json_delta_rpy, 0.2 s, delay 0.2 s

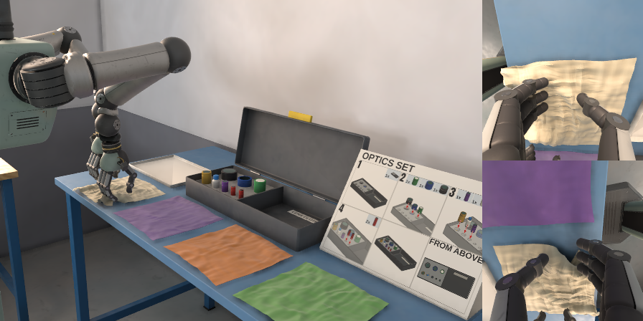R 347 -66 48, 13 -1 -99, -99 7 -13, 44, tips 0 -32 145, 23 30 147, 0 30 147, -23 31 146. L 394 107 49, -1 0 -100, 100 -8 -1, 45, tips 0 32 145, 23 -31 147, 0 -31 147, -23 -31 147. Base. Camera -426 -1441 647, 66 69 -30, 73 -69 2

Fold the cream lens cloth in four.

{"right": {"position": {"x": 0.2, "y": 0.6, "z": -8.4}}, "left": {"position": {"x": 1.0, "y": -1.3, "z": -11.1}}}
